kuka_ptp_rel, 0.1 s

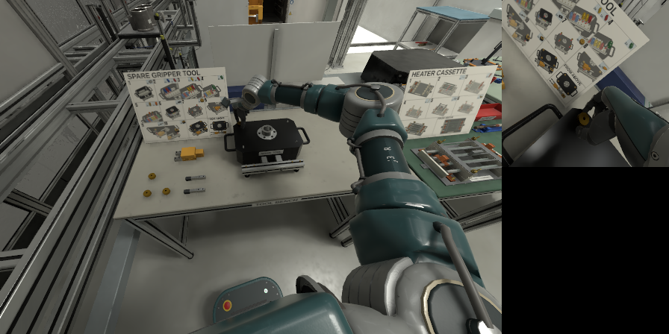R joints 92 36 -104 70 77 -44 33, 723 -156 954, 1 1 -100, 98 19 1, 16, tips 14 25 124, 15 68 126, 6 45 69, -10 41 62, -21 40 55. Torso joints 708. Base. Head -17 52. Camera 126 -25 1422, 59 -18 -79, -29 -96 0

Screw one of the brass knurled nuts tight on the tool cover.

GRIP(13.5)
SET_thumb({thumb_x -5.2, thumb_y 3.5, thumb_z 0.3})
SET_index({index_x 6.1, index_y -3.5, index_z -0.1})
